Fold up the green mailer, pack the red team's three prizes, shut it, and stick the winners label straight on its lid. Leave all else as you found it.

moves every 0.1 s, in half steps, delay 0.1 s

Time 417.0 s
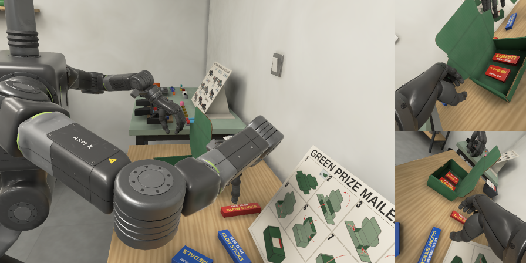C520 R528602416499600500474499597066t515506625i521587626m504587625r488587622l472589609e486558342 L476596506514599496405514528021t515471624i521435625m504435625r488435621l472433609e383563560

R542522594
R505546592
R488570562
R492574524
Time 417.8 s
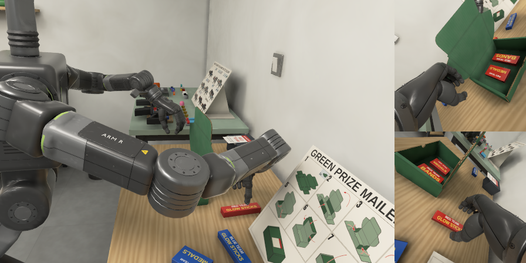C520 R535617435500600500474500597066t515506625i521587626m504587625r488587622l472589609e490565359 L476596506514599496405514528021t515471624i521435625m504435625r488435621l472433609e383563560

hold
hold
R500534500t500504500i500496500m500494500r500494500l500496500e497510506
R500570500t500510500i500490500m500490500r500490500l500491500e494524514
R497578500500502500500t500510500m500495500r500495500
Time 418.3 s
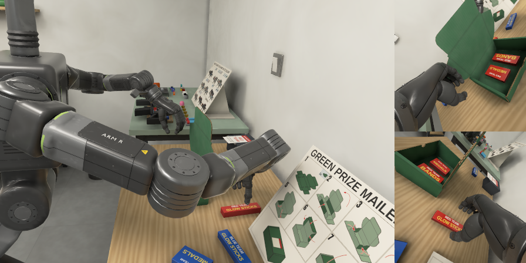C520 R535622435500600500474500597062t515507625i521585626m504584625r488585622l473586610e489567361 L476596506514599496405514528021t515471624i521435625m504435625r488435621l472433609e383563560

R499556499t500503500i500496500m500495500r500495500
R499530499t500503500i500498500
R499510499t500501500i500498500m500499500
Rt500508499i500494499m500498499
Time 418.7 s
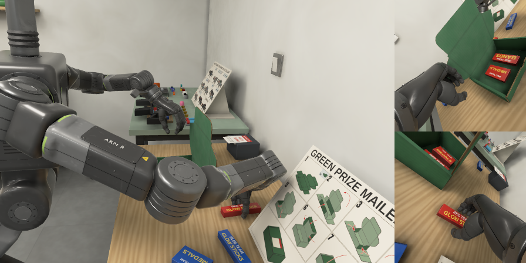C520 R535632435500600500475500597048t515514625i521578626m504578625r488578622l473580609e488571362 L476596506514599496405514528021t515471624i521435625m504435625r488435621l472433609e383563560

Rt500500499i500499500m500499500
Rt500502500i500497500m500497500r500497500l500498500
Rt500505500i500493500m500492500r500492500l500492500
Rt500511500i500488500m500488500r500488500l500488500
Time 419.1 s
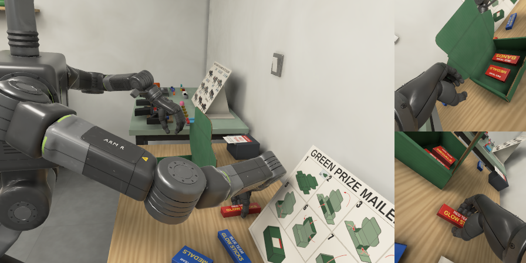C520 R535632435500600500475500597043t515517624i521575625m504576625r488577622l473580609e488571362 L476596506514599496405514528021t515471624i521435625m504435625r488435621l472433609e383563560

Rt500511500i500488500m500488500r500488500l500489500
Rt500510500i500495500m500495500r500495500
Rt500502499m501500500r500497500l500494500
Rt501509497i500495498m501500499
